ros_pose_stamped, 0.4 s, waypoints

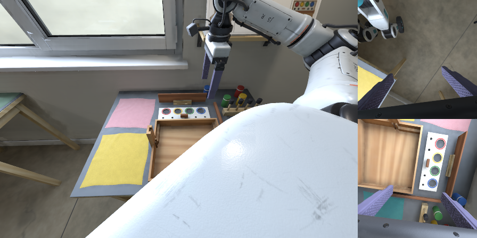R 363 -425 260, 0 0 -100, 77 -64 0, 128. L 341 371 262, 0 0 -100, 0 100 0, 128. Base. Head -42 50. Camera 127 -51 550, 48 -43 -77, -67 -74 0
right_pose: {position: {x: 0.3633, y: -0.4255, z: 0.2603}, orientation: {x: 0.906, y: 0.424, z: 0.000, w: 0.000}}
right_gripper: {position: 0.1280}
left_pose: {position: {x: 0.3407, y: 0.3713, z: 0.2619}, orientation: {x: 0.000, y: 1.000, z: 0.000, w: 0.000}}
left_gripper: {position: 0.1280}
base: {forward: 0.0000, left: 0.0000, turn_left: 0.000}
head: {pan: -0.733, tilt: 0.874}

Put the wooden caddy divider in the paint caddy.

right_pose: {position: {x: 0.4510, y: -0.3149, z: 0.1815}, orientation: {x: 0.906, y: 0.423, z: -0.013, w: 0.004}}
base: {forward: 0.0001, left: 0.0001, turn_left: 0.000}
